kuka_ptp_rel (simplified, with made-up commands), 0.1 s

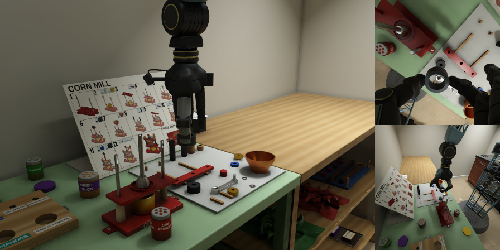R joints 16 51 -4 110 10 19 46, 631 -199 173, 0 -1 -100, 28 -96 1, 41, tips 0 -34 175, 30 97 176, 0 30 178, -30 96 175. Torso joints 811. Camera 320 546 431, 37 -89 -28, -92 -38 -1

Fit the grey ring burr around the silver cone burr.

PTP_REL {A1 -1.13, A2 -1.21, A3 0.67, A4 -0.34, A5 -1.47, A6 1.54, A7 -1.64}
GRIP(26.0)
SET_ring({ring_x 0.0, ring_y -0.9, ring_z 0.6})
